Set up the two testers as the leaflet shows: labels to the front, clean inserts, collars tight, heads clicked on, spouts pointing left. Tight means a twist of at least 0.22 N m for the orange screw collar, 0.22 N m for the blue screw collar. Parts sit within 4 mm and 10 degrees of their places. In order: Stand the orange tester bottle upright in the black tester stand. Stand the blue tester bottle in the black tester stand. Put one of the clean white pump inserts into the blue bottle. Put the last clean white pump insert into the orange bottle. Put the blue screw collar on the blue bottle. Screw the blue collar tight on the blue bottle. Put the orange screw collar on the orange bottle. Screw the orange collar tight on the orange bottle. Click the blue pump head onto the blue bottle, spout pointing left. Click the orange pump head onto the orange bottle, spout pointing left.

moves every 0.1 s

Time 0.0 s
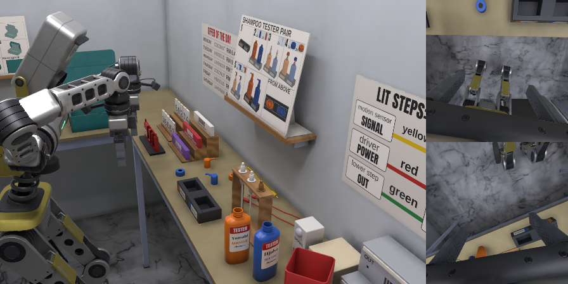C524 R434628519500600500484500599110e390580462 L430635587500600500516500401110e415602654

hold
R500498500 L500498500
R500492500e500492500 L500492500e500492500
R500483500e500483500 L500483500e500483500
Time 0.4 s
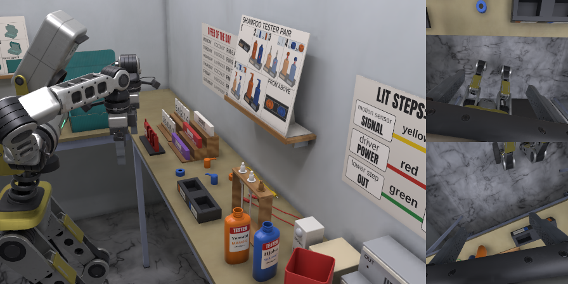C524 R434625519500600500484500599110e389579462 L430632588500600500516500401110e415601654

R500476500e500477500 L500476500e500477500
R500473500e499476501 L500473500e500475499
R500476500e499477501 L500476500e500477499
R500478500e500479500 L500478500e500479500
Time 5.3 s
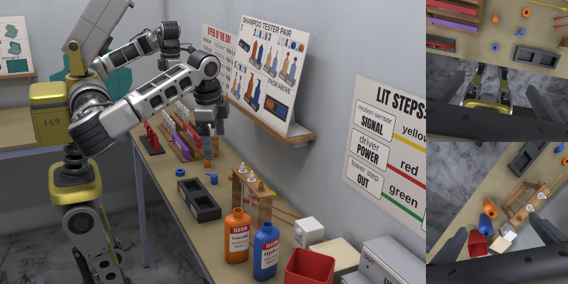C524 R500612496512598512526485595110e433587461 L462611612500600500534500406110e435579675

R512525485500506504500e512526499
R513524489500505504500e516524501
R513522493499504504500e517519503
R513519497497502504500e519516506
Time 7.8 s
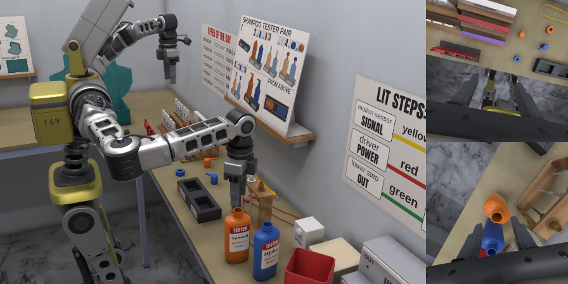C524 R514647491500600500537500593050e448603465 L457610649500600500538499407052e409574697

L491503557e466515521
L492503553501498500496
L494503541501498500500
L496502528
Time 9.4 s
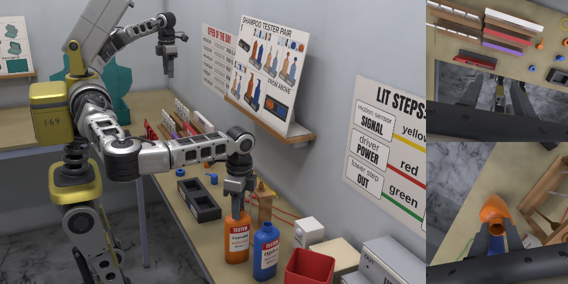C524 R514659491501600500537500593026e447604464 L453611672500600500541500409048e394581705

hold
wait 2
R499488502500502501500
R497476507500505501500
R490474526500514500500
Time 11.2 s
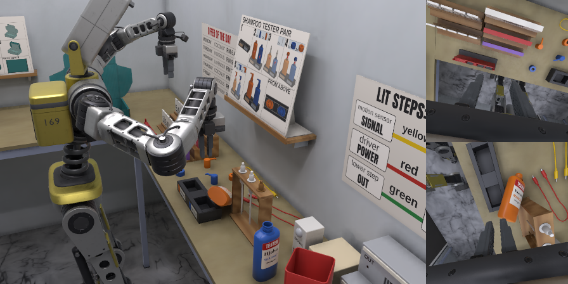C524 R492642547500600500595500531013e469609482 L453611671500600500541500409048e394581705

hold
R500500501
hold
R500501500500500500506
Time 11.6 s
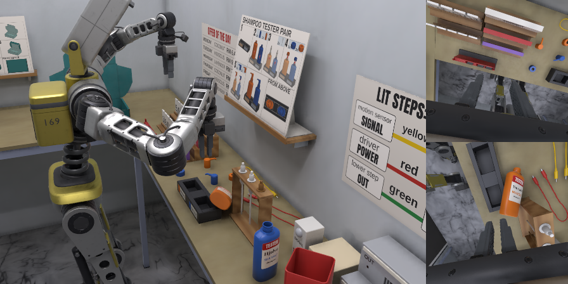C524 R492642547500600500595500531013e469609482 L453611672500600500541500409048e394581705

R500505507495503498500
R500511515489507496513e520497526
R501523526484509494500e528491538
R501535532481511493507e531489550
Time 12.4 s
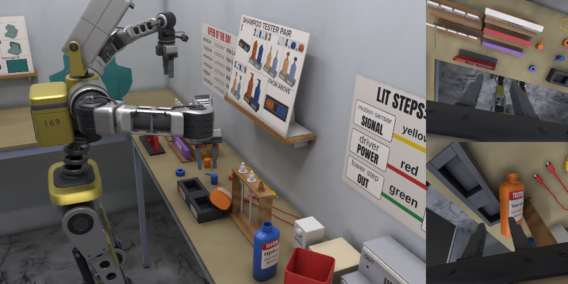C524 R494666568507589456600496508040e488602522 L453611672500600500541500409048e395581705

R516539527481510497500e500505578
R521529521484509499500
R522523517486508500500
R521517513488506500500
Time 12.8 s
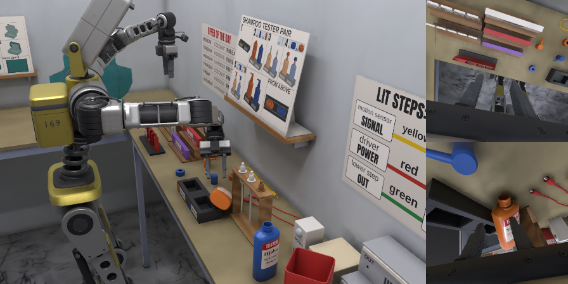C524 R502679578501574433600493495044e486608551 L453611672500600500541500409048e395582705

R519512508490504501500
R512507504495502501500
hold
hold
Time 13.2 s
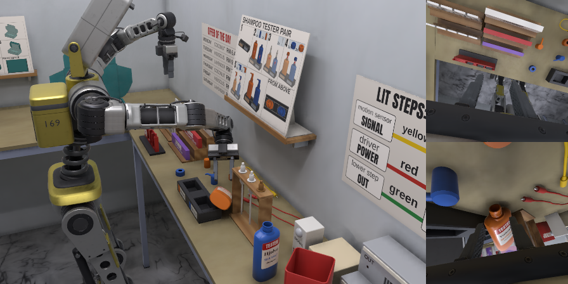C524 R507682580498568427599493491044e481614561 L453611672500600500541500409048e395582705

R500501499
R500501499
R500507495500500501500
R500513491501501502500
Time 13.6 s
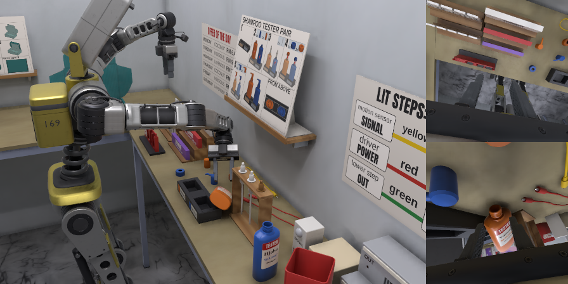C524 R507683579498568427599493491044e482615560 L453611672500600500541500409048e395582705

R500518488501501502500
R500519488501501502500
R500517489501501502500
R500514490501501502500
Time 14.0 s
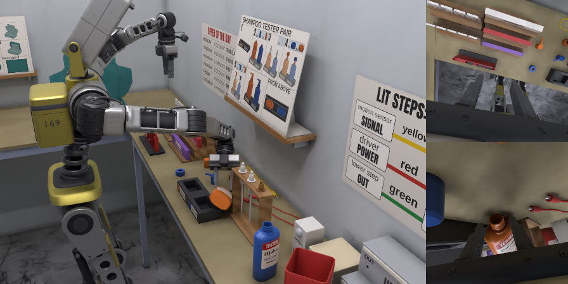C524 R507691574495569428599497490044e482619557 L453611672500600500541500409048e395582705

R500510494501501501500
R500505498501501501469
R500501500
R500500500500500500500
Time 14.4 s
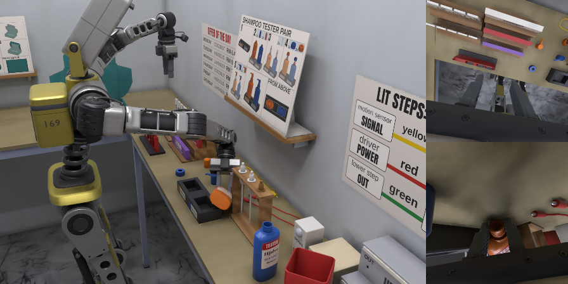C524 R508694573493570429599498488027e482620556 L453611672500600500541500409048e395582705

hold
hold
hold
R500498500
R500496500
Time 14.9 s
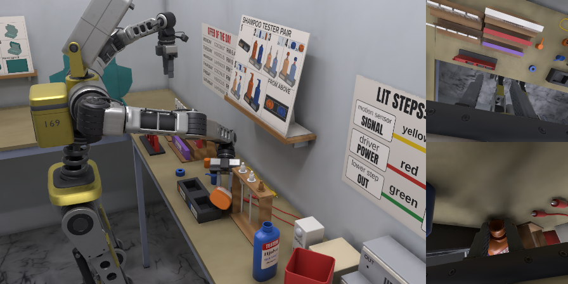C524 R508693573493570429599498489027e482620556 L453611672500600500541500409048e395582705

R499492500500500499500
R497488501501501498500
R496484501503503496500
R494481501506505493500
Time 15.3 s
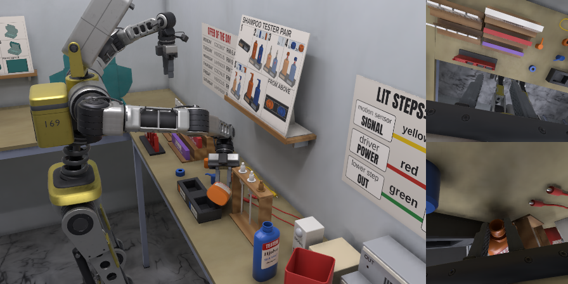C524 R506688573495572431599494486027e484616553 L453611672500600500541500409048e395582705

R492479502508507489500
R491477502510508486500
R490475502513510483500
R490473502514512481500
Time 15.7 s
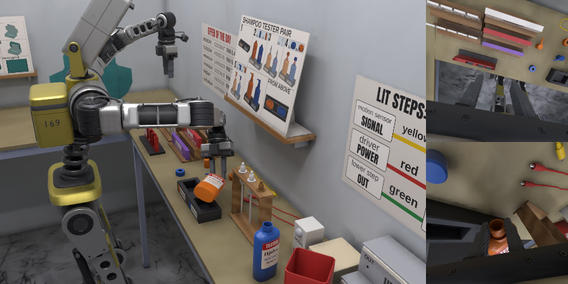C524 R502678574505583445592475471027e488605541 L453611672500600500541500409048e395582705

R489472503516514479500
R487472503517514478500
R486471503518515476500
R486471503519516475500
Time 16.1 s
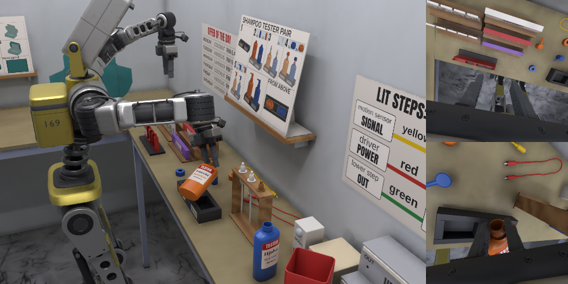C524 R497665575526590465571458444027e488595527 L453611672500600500541500409048e395582705

R486472503520517474500
R486473503520517474500
R487473503519517474500
R487475503519517473500e498482509
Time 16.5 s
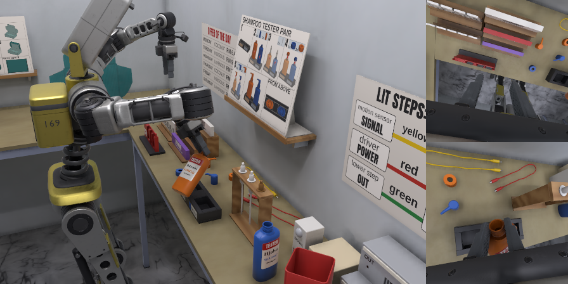C524 R491654577553582481537457418027e487590522 L453611671500600500541500409048e395582705

R487478503519516474500e495471521
R487480502519515475500e491464531
R487483502518515477500e488465541
R488486501516514478500e485469548
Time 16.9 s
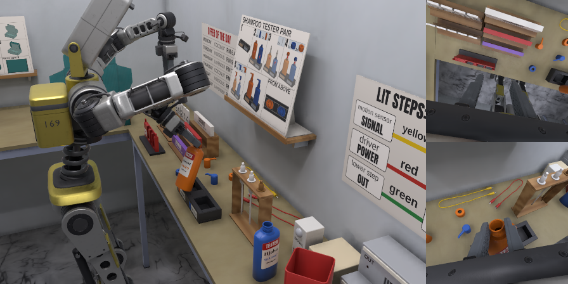C524 R486646578577563487504474403027e483576534 L453611671500600500541500409048e395582705

R490490501515513480500e483476550
R491494501514512483500e481485548
R492497501511510486500e482491542
R494499501509508488500e484495536
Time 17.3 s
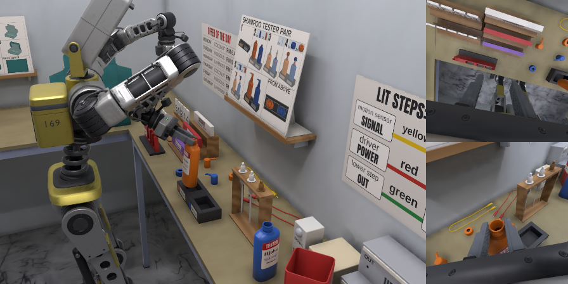C524 R482643578588545484485493401027e476569554 L453612672500600500541500409048e395582705

R496500500507505491500e487497526
R497500500504503495500e491498516
R498500500502502498500
hold
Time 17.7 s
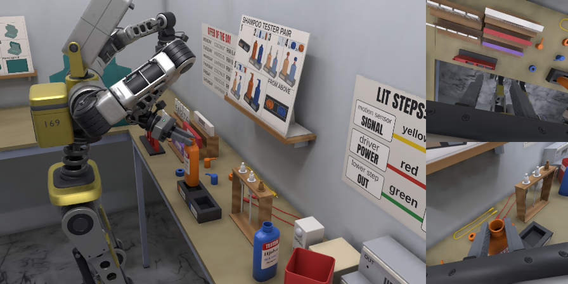C524 R481643578590539482480500402027e472568562 L453611672500600500541500409048e395582705

R500500500
hold
R500501500
R500508500
R500515500
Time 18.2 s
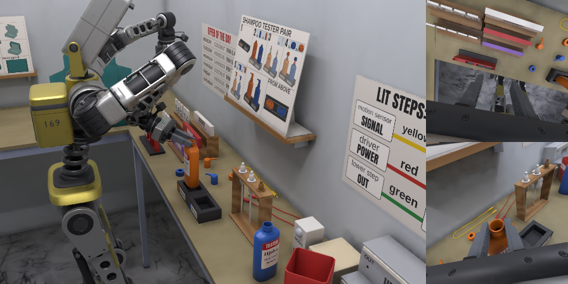C524 R481645578590539482480500402027e472569563 L453611671500600500541500409048e395582705

R500518500
R500518500e506520507
R500518500e510525502
R500516500e511525499
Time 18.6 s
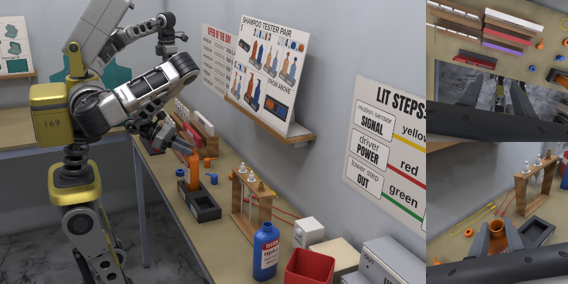C524 R481653578590539482480500402027e475577566 L453612672500600500541500409048e395582705

R500510500e506516499
hold
hold
hold
R500500499500500500516
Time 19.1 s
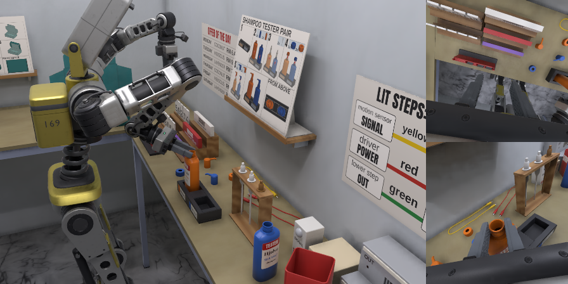C524 R481655578590539482480500402027e476581565 L453611672500600500541500409048e395582705

hold
hold
hold
R500498500
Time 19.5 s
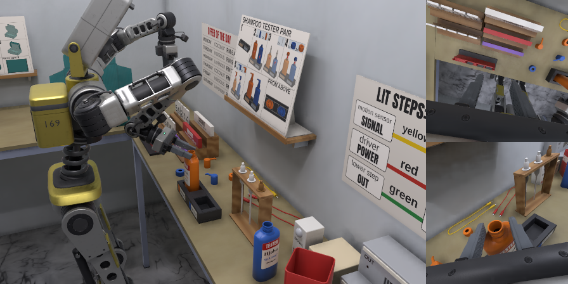C524 R481655578590539482480500402043e476581565 L453611672500600500541500409048e395582705

R501486501e497484495
R499472503e489466495
R491462517500499502500e476453500
R484460533500497504505e469451503
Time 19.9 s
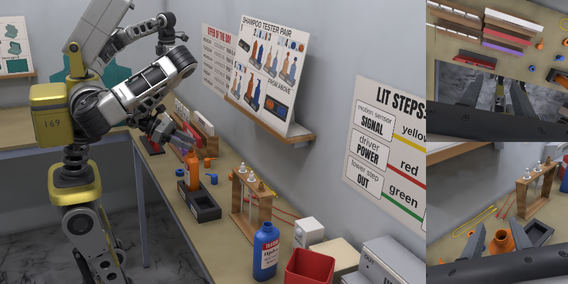C524 R480644581590540482481500402043e471569564 L453611671500600500541500409048e395582705

R487461544501494509500e478460489
R497465542502491513500e493470471
R514477515502488517500e508478443
R526489485501486519500e518488416
